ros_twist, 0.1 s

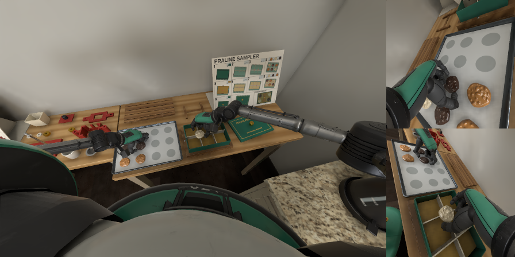R 416 27 73, -13 7 -99, 45 89 1, 38, tips 15 11 125, 15 83 126, 6 44 74, -10 40 66, -21 39 59. L 334 319 6, -1 0 -100, -91 42 1, 34, tips 15 -13 111, 16 -81 112, 6 -44 74, -10 -40 66, -21 -39 59. Base. Head 8 56. Camera 73 11 611, 55 8 -83, 14 -99 0

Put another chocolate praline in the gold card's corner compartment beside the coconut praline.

right_twist: {linear: {x: -0.003, y: 0.002, z: -0.007}, angular: {x: 0.00, y: 0.00, z: 0.00}}
right_gripper: {position: 0.038}
right_thumb: {thumb_x: 0.000, thumb_y: 0.000, thumb_z: 0.000}
right_index: {index_x: 0.000, index_y: 0.000, index_z: 0.000}
right_middle: {middle_x: 0.000, middle_y: 0.000, middle_z: 0.000}
right_ring: {ring_x: 0.000, ring_y: 0.000, ring_z: 0.000}
right_little: {little_x: 0.000, little_y: 0.000, little_z: 0.000}
left_twist: {linear: {x: 0.000, y: 0.000, z: 0.000}, angular: {x: 0.00, y: 0.00, z: 0.00}}
left_gripper: {position: 0.035}
left_thumb: {thumb_x: 0.000, thumb_y: 0.000, thumb_z: 0.000}
left_index: {index_x: 0.000, index_y: 0.000, index_z: 0.000}
left_middle: {middle_x: 0.000, middle_y: 0.000, middle_z: 0.000}
left_ring: {ring_x: 0.000, ring_y: 0.000, ring_z: 0.000}
left_little: {little_x: 0.000, little_y: 0.000, little_z: 0.000}
cmd_vel: {linear: {x: 0.000, y: 0.000}, angular: {z: 0.00}}
head: {pan: 0.00, tilt: 0.00}
